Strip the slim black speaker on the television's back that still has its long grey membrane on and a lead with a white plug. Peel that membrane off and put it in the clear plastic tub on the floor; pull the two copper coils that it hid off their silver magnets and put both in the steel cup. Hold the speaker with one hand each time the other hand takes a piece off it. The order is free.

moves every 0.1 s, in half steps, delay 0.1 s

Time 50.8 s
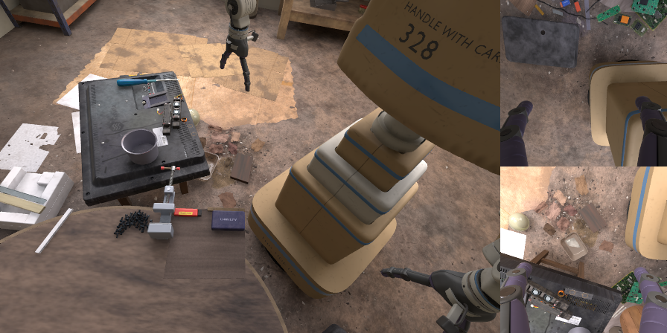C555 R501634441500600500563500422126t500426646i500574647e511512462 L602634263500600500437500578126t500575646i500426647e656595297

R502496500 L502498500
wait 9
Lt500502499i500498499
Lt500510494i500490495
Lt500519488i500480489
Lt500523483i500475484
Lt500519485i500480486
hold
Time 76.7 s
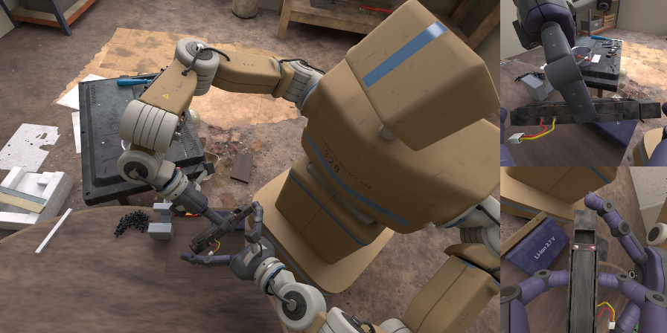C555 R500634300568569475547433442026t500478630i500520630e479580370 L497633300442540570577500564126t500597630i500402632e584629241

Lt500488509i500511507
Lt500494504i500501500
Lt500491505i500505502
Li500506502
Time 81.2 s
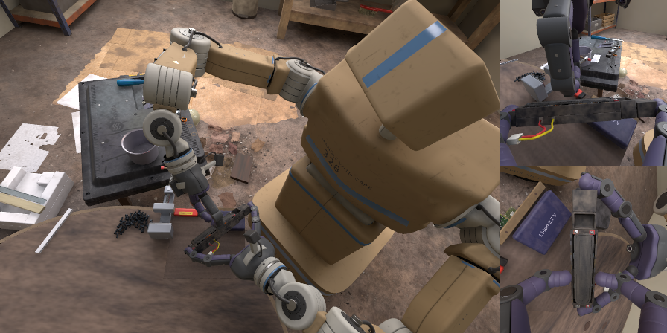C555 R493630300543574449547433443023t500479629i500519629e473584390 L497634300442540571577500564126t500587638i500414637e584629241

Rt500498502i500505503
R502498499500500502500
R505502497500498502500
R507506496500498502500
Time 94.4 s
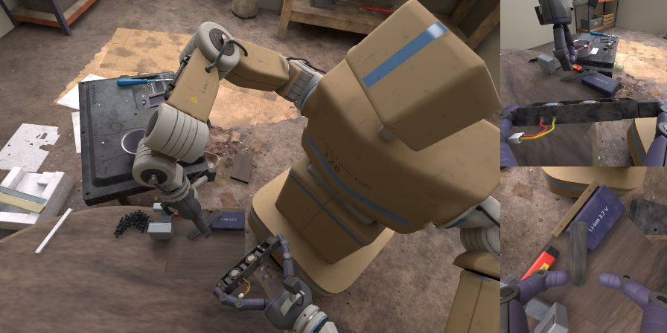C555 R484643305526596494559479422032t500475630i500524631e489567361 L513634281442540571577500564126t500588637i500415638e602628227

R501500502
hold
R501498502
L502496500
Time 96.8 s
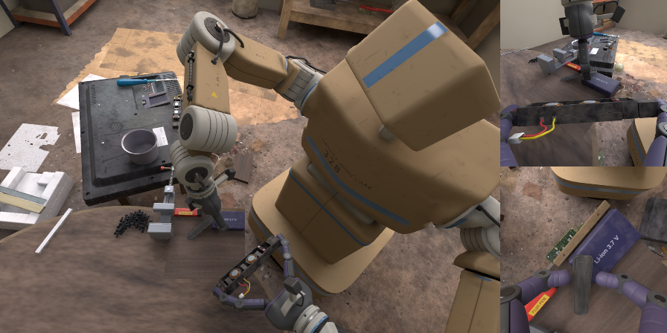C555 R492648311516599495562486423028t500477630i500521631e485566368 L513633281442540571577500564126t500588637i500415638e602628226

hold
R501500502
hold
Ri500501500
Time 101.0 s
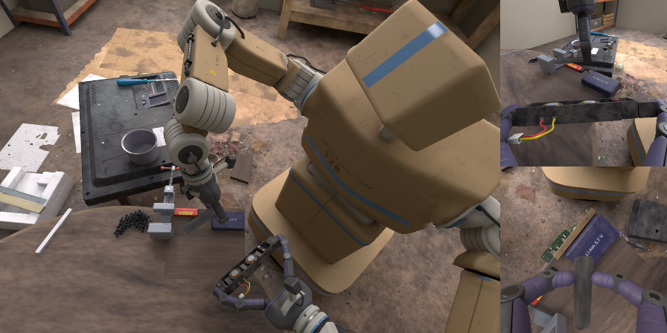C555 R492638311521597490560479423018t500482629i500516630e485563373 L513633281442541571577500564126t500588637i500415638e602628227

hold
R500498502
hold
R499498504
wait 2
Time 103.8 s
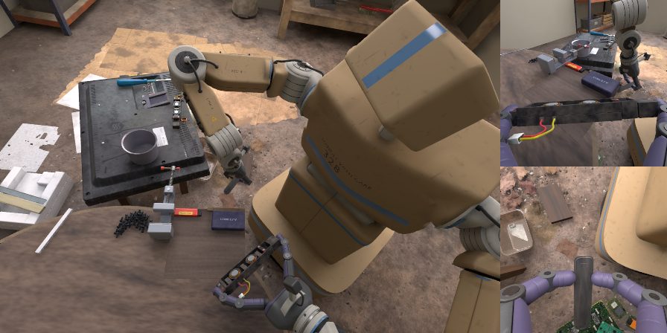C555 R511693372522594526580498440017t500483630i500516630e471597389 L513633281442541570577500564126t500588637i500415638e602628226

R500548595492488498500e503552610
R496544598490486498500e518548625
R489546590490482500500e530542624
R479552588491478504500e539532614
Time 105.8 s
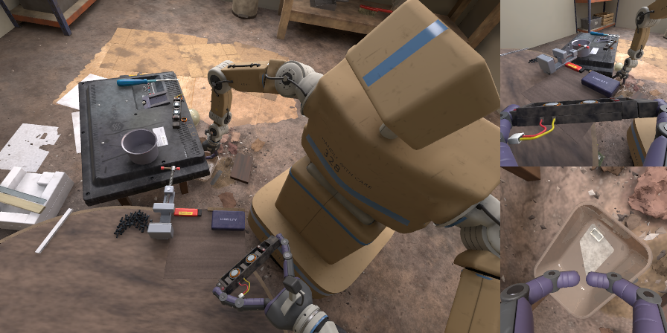C555 R471759436470596497590529534006t500488629i500510630e494635436 L513634281442541570577500564126t500588637i500415638e602627227

R493530488t500504500i500495500
Rt500504500i500496500
R501498494t500502500i500499500
Rt500502498i500496497
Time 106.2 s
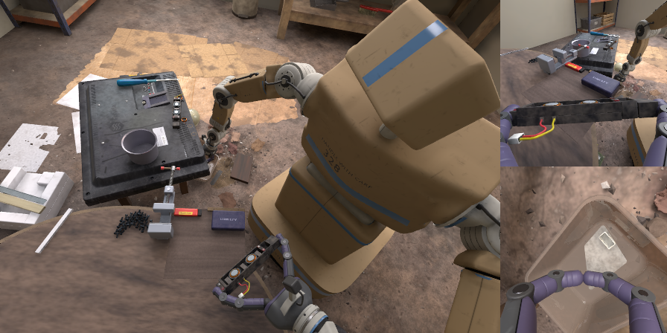C555 R468766435468595493587532538000t500492630i500506631e498644432 L513633281442541570577500564126t500588637i500415638e602627227

Rt500502498
hold
R502484499t500500499i500498499
R507460496502498500500t500495500i500505500
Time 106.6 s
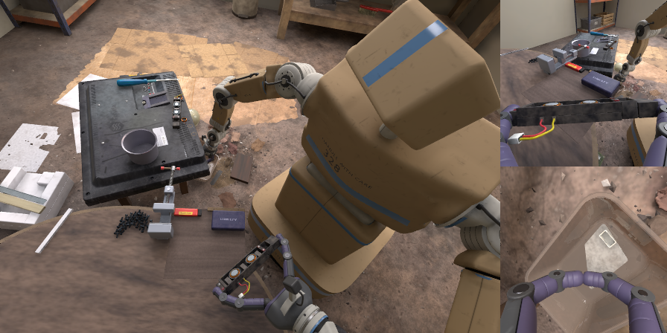C555 R468766435468594493587532538000t500493630i500506630e498644432 L513633281442541570577500564126t500588637i500415638e602627227

R516454492508490502500t500489501i500512500
R530468486516480504500t500487502i500514500
R539484482521474505500t500491501
R543494483526470504500e499502498
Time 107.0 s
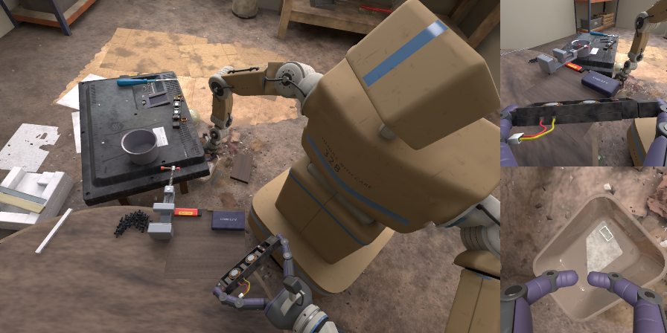C555 R472759433467594496583531546014t500483630i500514630e494636435 L513633281442541570577500564126t500588637i500415638e602627227

R541498483526470504500t500499499
R541500483523472506500
R540500481523472506500
R541498483525470506500
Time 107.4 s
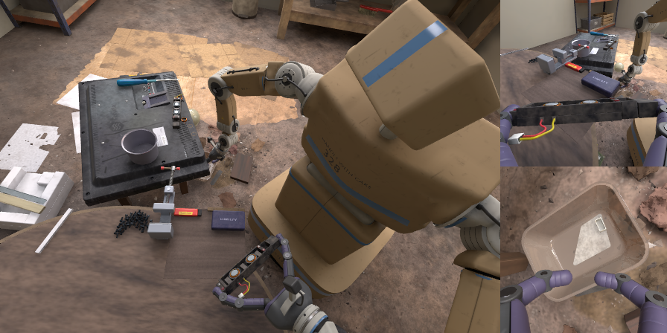C555 R480759429464593506570523568024t500479630i500520630e494637434 L513633281442541570577500564126t500588637i500415638e602628227

R541498483525470506500e510526484
R541500483525472506500e512528482
R536510486526472504500
R527524490523474506500
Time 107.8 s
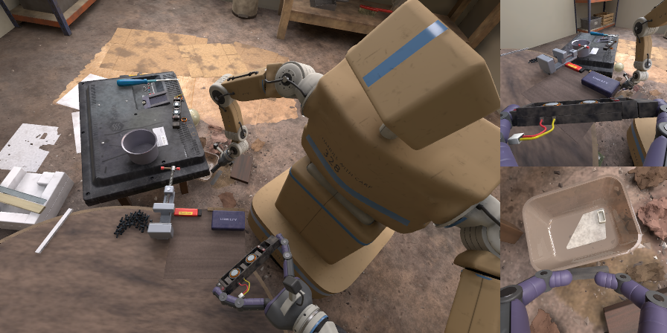C555 R489759426458590515552510585024t500479630i500520630e495643430 L513633281442541570577500564126t500588637i500415638e602627227

R509536498516480504500
R491542504508490502500
R484532507
R491514504
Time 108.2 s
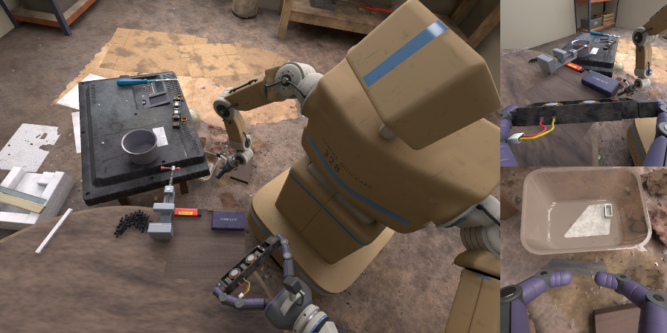C555 R491767425454587519539500592024t500479630i500520630e500651423 L513633281442541570577500564126t500588637i500415638e602627227

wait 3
R500496500
hold
R500494500
hold
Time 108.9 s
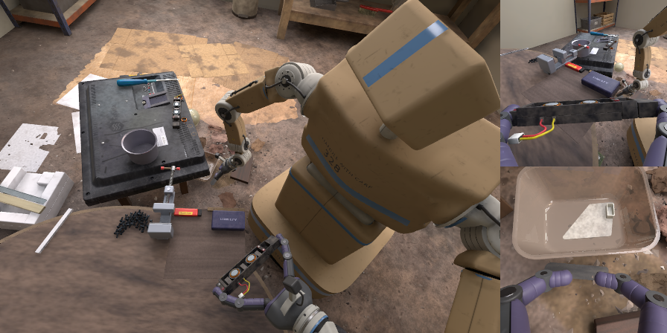C555 R490769425454587519539500592024t500479630i500520630e501653423 L513633281442541570577500564126t500588637i500415638e602627227

hold
R500498498
hold
R498498500
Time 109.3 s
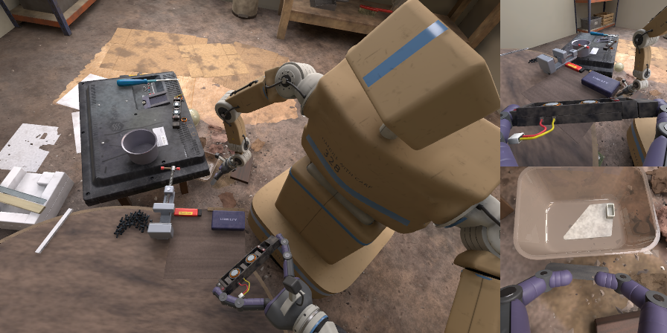C555 R490769425454587519539500592024t500479630i500520630e501652423 L513633281442541570577500564126t500588637i500415638e602627227

R491510504
R484526507
R482534508
R482532508
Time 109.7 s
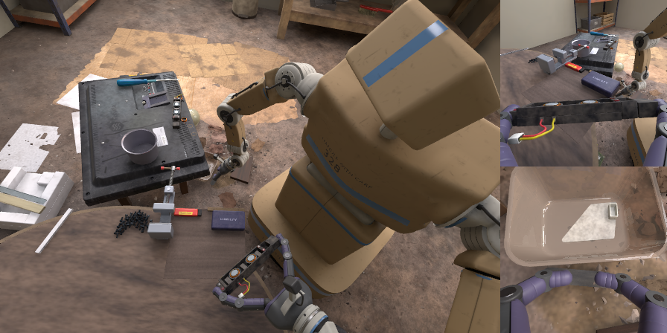C555 R487773426454587519539500592024t500479630i500520630e502655421 L513633281442541570577500564126t500588637i500415638e602627227

R486526505
R491520504
R496514501
R500508502
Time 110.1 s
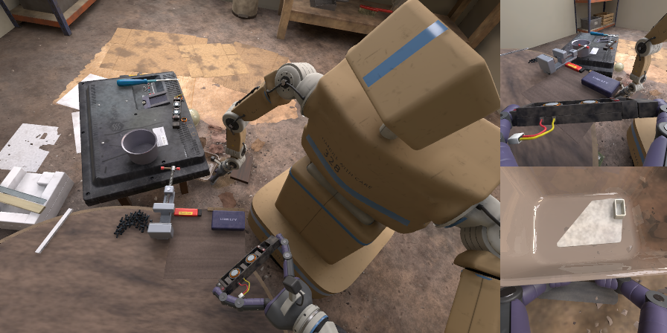C555 R484779428454587519539500592024t500479630i500520630e508660417 L513633281442541570577500564126t500588637i500415638e602627227

R500502500
hold
Ri500501501
Rt500500501
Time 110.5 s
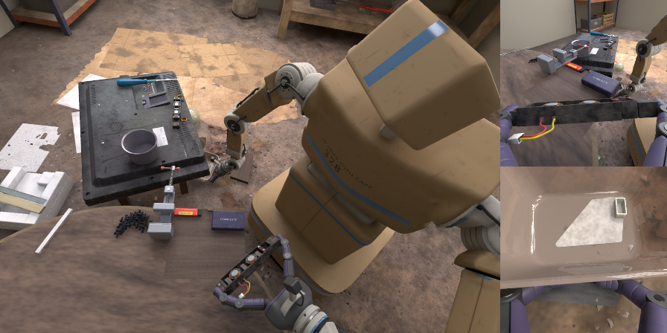C555 R484780428454587519539500592025t500479629i500520630e509661417 L513634281442541570577500564126t500588637i500415638e602627227

hold
R505500497t500500502i500501502
R512500495
R521500489
R530500485
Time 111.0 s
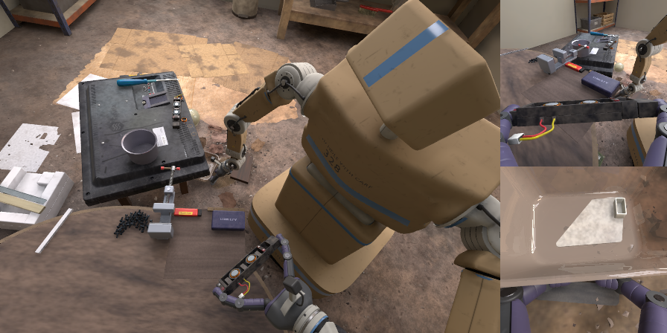C555 R485780427454586520539500592024t500479630i500520630e509661417 L513634281442541570577500564126t500588637i500415638e602627227

R531500483
R531500483t500499501
R531502483
R531502483
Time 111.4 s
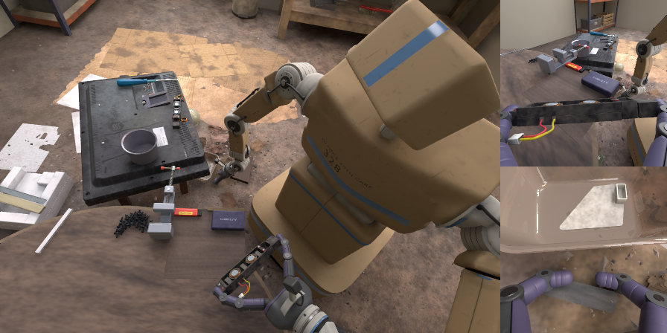C555 R490779424454587519539500592024t500480630i500521631e509661416 L513634281442541571577500564126t500588637i500415638e602627227

R533502481t500498501
R531500483
R523500489
hold
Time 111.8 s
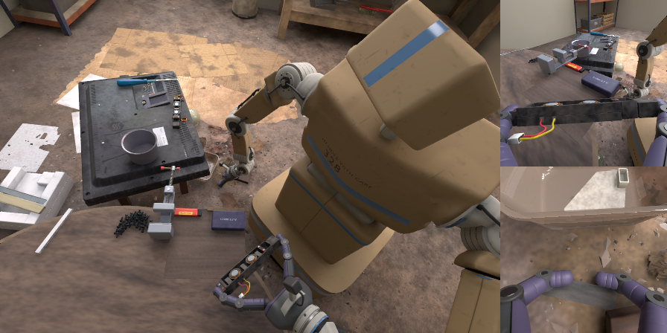C555 R496779421454587519539500592025t500479630i500521631e510662416 L513634281442541570577500564126t500588637i500415638e602627227

hold
Rt500499500
R505498497t500497500i500503500
R504480499t500496500
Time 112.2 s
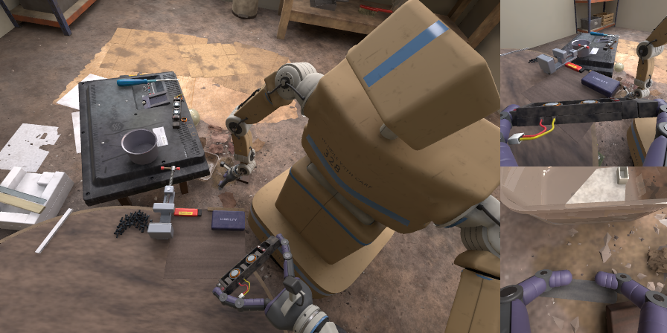C555 R496779421454586519539500592025t500479630i500520631e511662415 L513633281442541570577500564126t500588637i500415638e602627227

R500462500498506500500i500504500
R498464500492524498500t500499500i500501500
R501480496487540495500t500501500
R503490497483550492500t500502500i500499500
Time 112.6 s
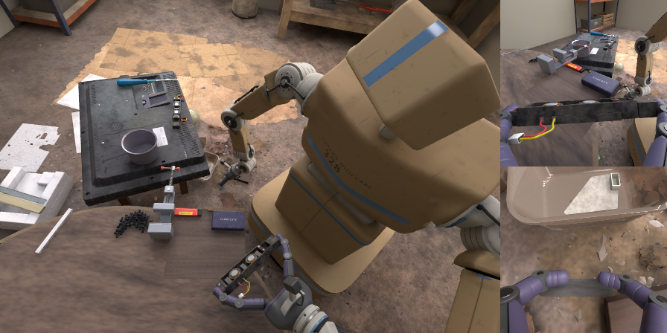C555 R497774420456588521546502589032t500475630i500524631e506658419 L513633281442541570577500564126t500588637i500415638e602627227

R503494497481558492500
R501494494481558493500
R503494497479558493500
R503496497479558493500
